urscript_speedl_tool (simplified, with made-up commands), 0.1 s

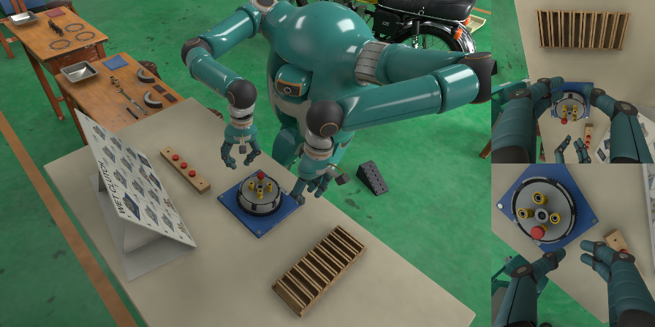R -8 714 688, -2 100 -1, -99 -2 -13, 21, tips 0 -20 145, 12 18 146, -12 19 147. L 160 643 511, 1 100 0, -76 1 -65, 27, tips 0 23 145, 12 -22 146, -12 -22 146. Base. Camera 848, 1 72 69, 100 -1 0

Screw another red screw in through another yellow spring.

right: speedl(in_tool([-0.126, 0.171, 0.067, -0.04, 0.05, -1.42]), a=5)
right: rq_move(212)
right: set_thumb([0.000, 0.000, 0.000])
right: set_index([0.000, 0.000, 0.000])
right: set_middle([0.000, 0.000, 0.000])
left: speedl(in_tool([0.000, 0.000, 0.000, 0.00, 0.00, 0.00]), a=5)
left: rq_move(199)
left: set_thumb([0.000, 0.000, 0.000])
left: set_index([0.000, 0.000, 0.000])
left: set_middle([0.000, 0.000, 0.000])
set_base([0.000, 0.000, 0.00])
